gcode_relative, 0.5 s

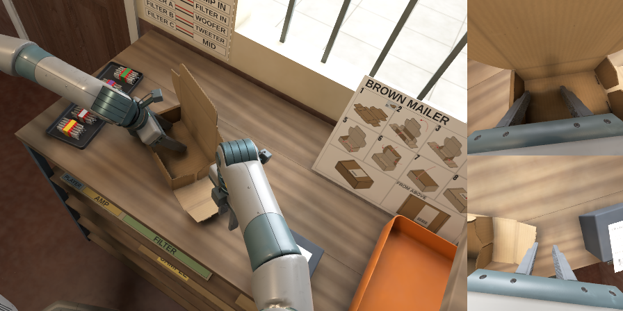R 615 -16 46, 0 -4 -100, -9 -100 4, 38. L 646 285 19, 57 -5 -82, -10 -100 0, 80. Base. Camera 334 -271 888, 40 39 -83, 79 -60 10

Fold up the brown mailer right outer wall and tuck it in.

T1 G91 G1 X2.9 Y29.9 Z-16.7 A0.0 B0.0 C0.0 S39.5
T2 G91 G1 X0.2 Y0.3 Z-0.3 A0.0 B0.0 C0.0 S80.0
